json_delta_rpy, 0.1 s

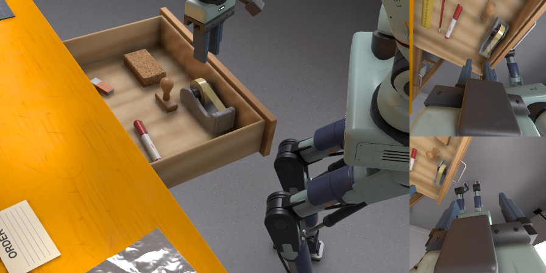R 287 -146 1003, 0 0 -100, 0 -100 0, 94. L 323 127 868, -1 0 -100, -43 -90 0, 28. Camera 171 1007 1503, 11 -71 -70, -97 -23 8

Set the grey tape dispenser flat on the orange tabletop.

{"left": {"position": {"x": 2.3, "y": -12.4, "z": -16.8}, "rotation": {"roll": -0.1, "pitch": 0.0, "yaw": -2.1}}}
